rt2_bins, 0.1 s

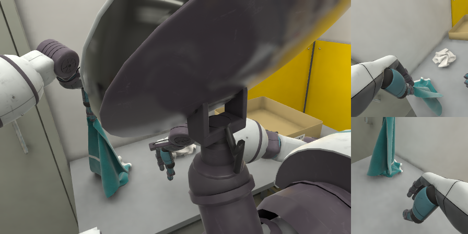R 664 -113 123, 0 5 -100, 100 -4 -1, 42, tips 21 27 153, 30 89 155, 6 90 154. L 804 81 351, 0 0 -100, -94 34 0, 0, tips 20 -46 154, 30 -65 155, 5 -63 154. Base. Camera -56 130 704, 83 -34 -44, -42 -91 -8

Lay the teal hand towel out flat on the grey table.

0 131 132 129 138 127 117 164 128 128 128 128 128 128 128 128 128 128 128 128 128 128 128 255 128 128 128 128 128 128 128 128 128 128 128 128
